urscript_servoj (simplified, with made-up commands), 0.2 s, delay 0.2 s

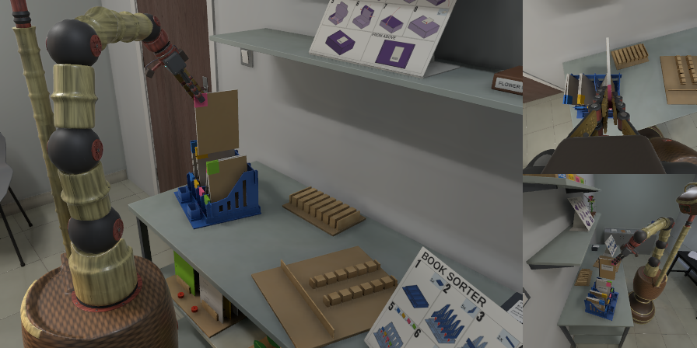R joints -55 -5 13 91 -29 64 65, 452 382 472, 54 -1 -84, -3 -100 -1, 6. Torso joints 122. Base. Camera -27 -1064 917, 40 81 -44, 90 -44 -1
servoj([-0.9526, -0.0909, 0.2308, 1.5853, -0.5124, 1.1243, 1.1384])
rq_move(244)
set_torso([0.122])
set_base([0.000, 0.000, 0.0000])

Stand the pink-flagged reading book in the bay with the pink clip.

servoj([-1.1443, -0.0357, 0.2536, 1.5556, -0.5550, 1.1941, 1.3579])
rq_move(255)
set_base([0.000, 0.000, -0.0001])
